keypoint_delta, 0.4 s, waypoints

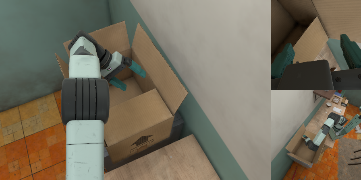R -36 743 494, 70 69 -18, 71 -70 9, 94. Camera 1910, -3 85 52, 100 3 0

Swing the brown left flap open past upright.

R502540496499500499499500498
